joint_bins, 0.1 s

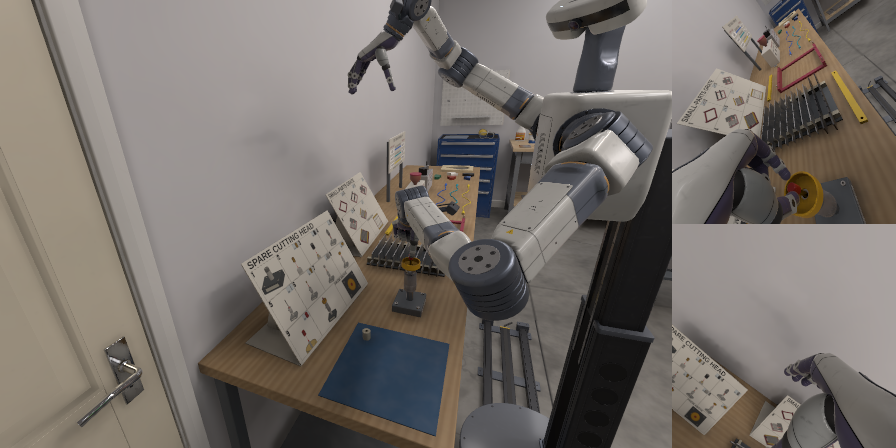R joints 121 12 -77 74 -99 100 -119, 564 3 648, 0 0 -100, 100 0 0, 96, tips 15 -12 123, 21 106 124, 4 106 125, -13 107 122, -28 104 102. L joints 45 48 -63 119 71 -58 -14, 427 75 193, 1 -5 -100, -26 96 -5, 7, tips 15 -31 124, 16 -61 125, 6 -45 64, -10 -41 57, -22 -41 51. Torso joints 901. Camera 293 946 630, 37 -85 -37, -93 -37 -5

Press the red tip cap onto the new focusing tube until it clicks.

128 128 128 128 128 128 128 255 128 128 128 128 128 128 128 128 128 128 128 128 128 128 128 130 129 125 128 129 130 129 22 128 128 128 128 128 128 128 128 129 128 128 128 128 128 129 128
